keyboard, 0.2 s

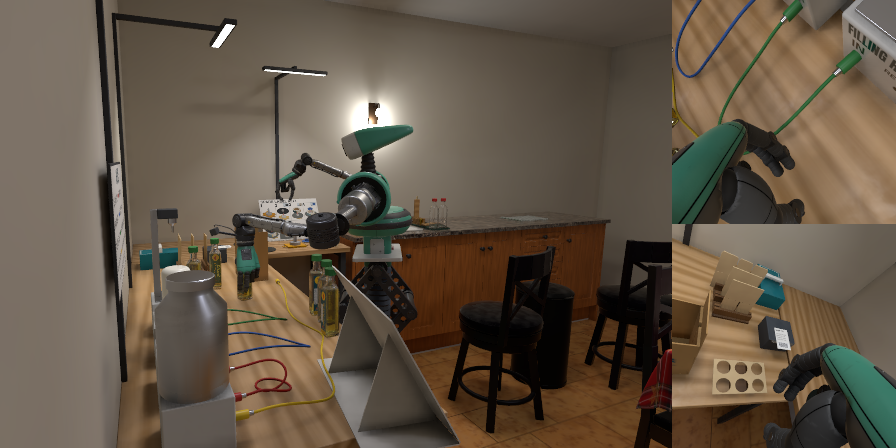R -252 196 2218, 0 100 -1, -99 0 15, 31, tips 15 24 124, 24 70 125, 6 70 125, -10 40 66, -21 39 60. L -327 432 1495, -16 88 46, -30 -48 82, 31, tips 15 -24 125, 23 -70 126, 6 -70 125, -10 -41 66, -22 -39 60. Base. Camera 547, 0 15 99, 100 -1 0

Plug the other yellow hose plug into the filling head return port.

L> d16 r2 w40 k1 e6 j2
